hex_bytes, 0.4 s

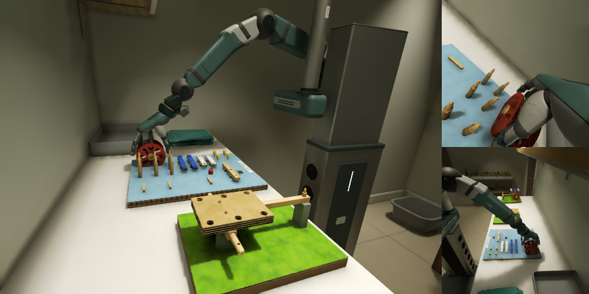R -228 254 714, 0 100 0, -95 0 -32, 72, tips 15 -12 123, 16 105 123, 6 44 74. Base. Camera 326, 1 30 95, 100 -5 0

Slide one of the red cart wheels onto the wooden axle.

80080080080080080082580088E8147FD759816800800800800800800
